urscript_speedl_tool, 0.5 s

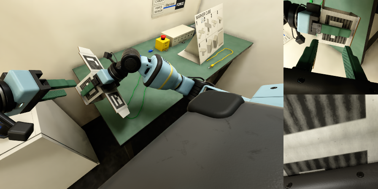R -201 352 309, -78 60 -17, 32 61 72, 92. L -222 240 219, 33 61 72, -78 60 -15, 45. Base. Camera 1231, 0 77 63, 100 0 0

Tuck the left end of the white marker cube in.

speedl(in_tool([0.000, 0.000, 0.000, 0.00, 0.00, 0.00]), a=5) # right
rq_move(58) # right
speedl(in_tool([-0.206, -0.045, 0.042, -0.02, 0.01, -0.01]), a=5) # left
rq_move(187) # left
set_base([0.000, 0.000, 0.000])
